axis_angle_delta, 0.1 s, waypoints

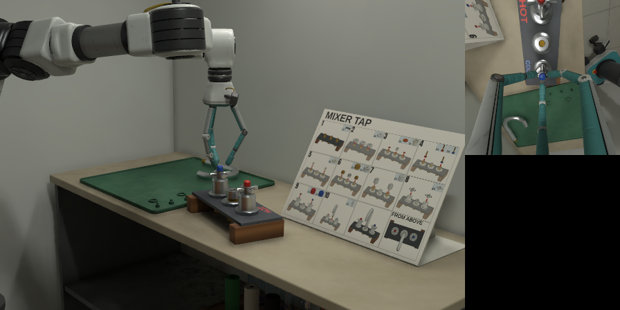R 337 -532 143, 0 0 -100, -28 96 0, 27, tips 0 -20 199, 17 10 199, -17 10 199. Base. Camera -1253 -1153 571, 91 34 -24, 35 -94 1

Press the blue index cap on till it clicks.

position: 0.0 0.0 0.0; rotation: 0.36 0.16 0.92 0.7; gripper: 1.9; thumb: 0.0 0.5 0.0; index: -0.4 -0.2 0.0; middle: 0.4 -0.2 0.0
base: 0.0 -0.1 0.0
